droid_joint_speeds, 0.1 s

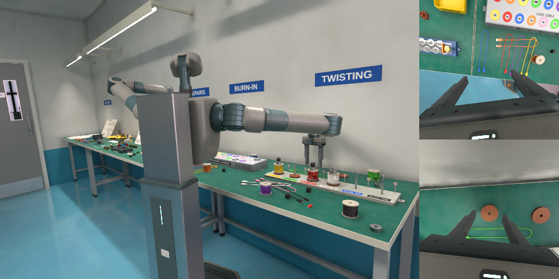R joints 75 56 -78 82 -98 88 -128, 649 -464 42, 0 1 -100, -46 -89 0, 78. L joints -9 118 16 121 117 -80 34, 430 447 283, 0 0 -100, 0 -100 0, 128. Torso joints 665. Base. Camera -865 -707 456, 83 53 -16, 53 -84 -6

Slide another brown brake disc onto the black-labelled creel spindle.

[0.00, 0.00, 0.00, 0.00, 0.00, 0.00, 0.00, 0.39, 0.00, 0.00, 0.00, 0.00, 0.00, 0.00, 0.00, 0.00, 0.000, 0.000, 0.000, 0.00]
